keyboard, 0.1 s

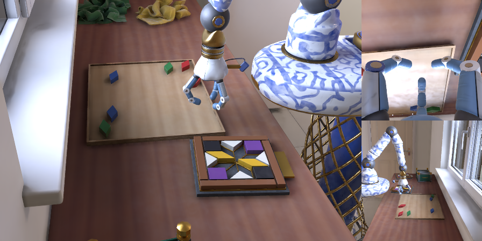R 94 613 1042, 0 100 -1, -43 -1 -90, 44, tips 0 -30 133, 26 15 132, -26 15 132. Base. Camera 667, 1 54 84, 100 -3 0

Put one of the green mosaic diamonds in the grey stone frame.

> a9 f1 w22 e1
